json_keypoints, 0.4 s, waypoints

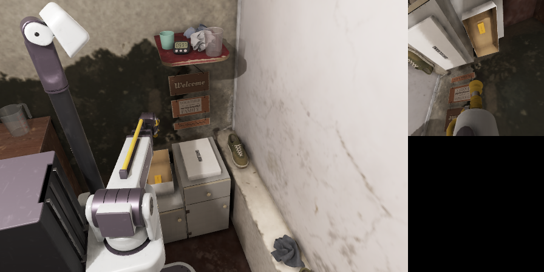R 194 628 507, 11 48 -87, -99 15 -4, 40. Camera 176 -575 1443, 18 76 -63, 97 -25 -2
{"arm": {"points": [180.7, 570.7, 611.3, 223.6, 623.3, 507.9, 164.3, 632.5, 505.4]}}

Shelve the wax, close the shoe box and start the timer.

{"arm": {"points": [180.7, 571.4, 507.1, 223.6, 624.0, 403.7, 164.4, 633.2, 401.2]}}
